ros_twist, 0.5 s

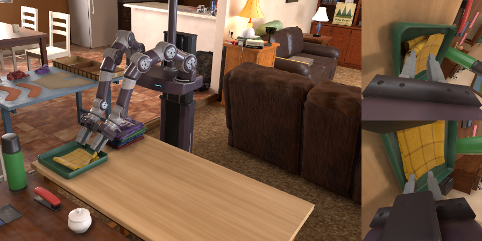R 621 -63 857, 71 6 -70, 71 0 71, 28. L 628 59 863, 71 -8 -70, 70 -2 71, 27. Base. Camera 1645 1269 1711, -75 -52 -40, -58 81 5

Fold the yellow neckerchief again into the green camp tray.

right_twist: {linear: {x: -0.035, y: 0.001, z: 0.053}, angular: {x: 0.01, y: -0.10, z: 0.01}}
right_gripper: {position: 0.028}
left_twist: {linear: {x: -0.036, y: 0.001, z: 0.054}, angular: {x: -0.02, y: -0.09, z: 0.00}}
left_gripper: {position: 0.027}
cmd_vel: {linear: {x: 0.000, y: 0.000}, angular: {z: 0.000}}
